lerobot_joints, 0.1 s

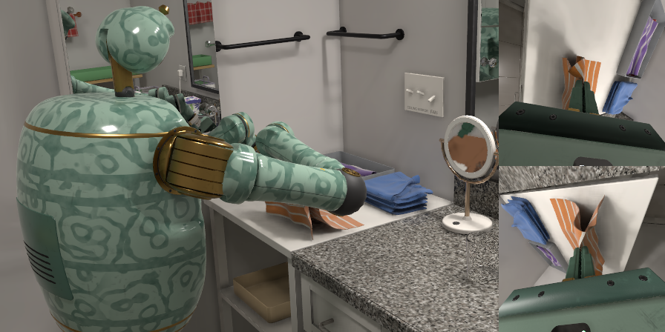R joints 74 17 -75 102 68 -97 24, 545 14 987, 57 23 -79, -82 16 -54, 2. L joints 52 22 -43 106 66 -127 -9, 571 159 980, 56 8 -82, 82 -16 54, 2. Torso joints 334. Base. Camera -528 -1093 1508, 61 74 -28, 76 -65 -7
{"right_j1.pos": 74.2, "right_j2.pos": 17.4, "right_j3.pos": -74.8, "right_j4.pos": 102.3, "right_j5.pos": 68.1, "right_j6.pos": -97.5, "right_j7.pos": 24.0, "right_grip.pos": 2, "left_j1.pos": 52.3, "left_j2.pos": 22.3, "left_j3.pos": -42.6, "left_j4.pos": 106.3, "left_j5.pos": 66.0, "left_j6.pos": -126.9, "left_j7.pos": -9.0, "left_grip.pos": 2, "t1.pos": 334.3, "forward.pos": 0.0, "left.pos": 0.0, "turn_left.pos": 0.0}

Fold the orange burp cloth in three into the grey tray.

{"right_j1.pos": 74.2, "right_j2.pos": 17.4, "right_j3.pos": -74.8, "right_j4.pos": 102.3, "right_j5.pos": 68.0, "right_j6.pos": -97.5, "right_j7.pos": 24.0, "right_grip.pos": 0, "left_j1.pos": 52.2, "left_j2.pos": 22.3, "left_j3.pos": -42.7, "left_j4.pos": 106.3, "left_j5.pos": 65.9, "left_j6.pos": -126.8, "left_j7.pos": -9.0, "left_grip.pos": 0, "t1.pos": 334.3, "forward.pos": 0.2, "left.pos": -0.1, "turn_left.pos": 0.0}
